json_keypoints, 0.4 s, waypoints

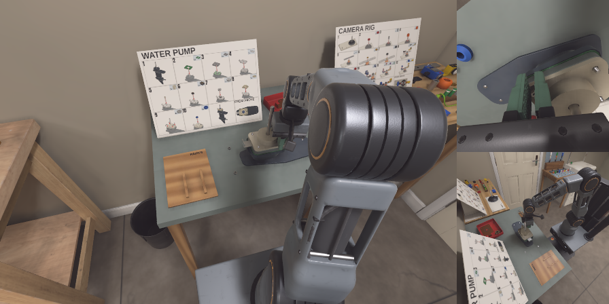R 430 -136 96, 1 2 -100, 27 96 3, 9. Base. Head -14 49. Camera 15 147 590, 64 -16 -75, -25 -97 0
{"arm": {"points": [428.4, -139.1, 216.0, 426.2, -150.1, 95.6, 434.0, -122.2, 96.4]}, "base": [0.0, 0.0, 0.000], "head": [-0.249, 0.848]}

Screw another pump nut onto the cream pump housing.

{"arm": {"points": [428.7, -141.8, 216.2, 427.9, -160.3, 95.6, 435.0, -116.8, 96.9]}, "base": [0.1, 0.0, 0.000]}
